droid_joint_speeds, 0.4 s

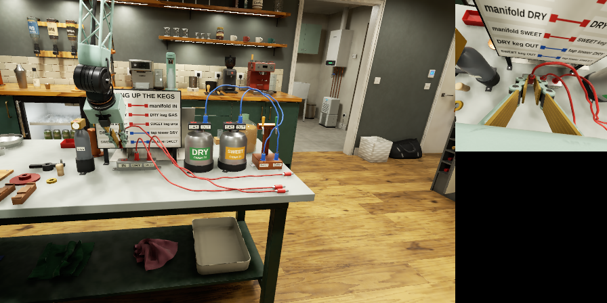R joints -48 48 142 -29 -45 -12, 365 551 147, 6 59 -81, 100 -5 4, 17. Torso joints 225. Camera 613 -580 497, 18 93 -33, 98 -18 5

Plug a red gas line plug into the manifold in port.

[0.08, 0.27, -0.12, -0.22, -0.34, -0.05, 1.00, 0.000]
